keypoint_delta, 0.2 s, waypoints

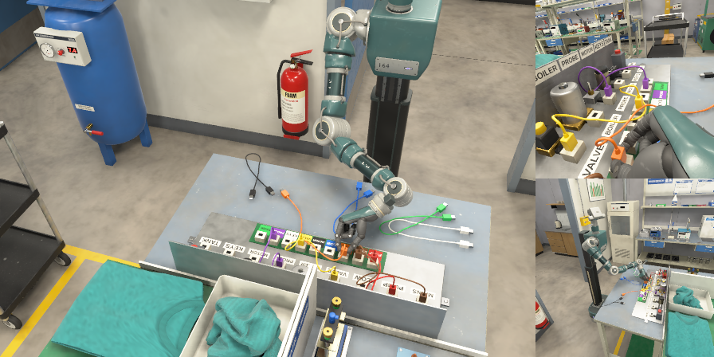R 166 1154 930, -28 71 -64, -94 -7 33, 2, tips 18 36 123, 15 62 125, 7 45 63, -10 43 56, -22 42 51. Base. Camera 2003, -4 68 73, 100 5 0

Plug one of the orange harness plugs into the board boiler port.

R501496501494499500503500497t503532483i508464481m500500500r500500500l500500501 B500500500
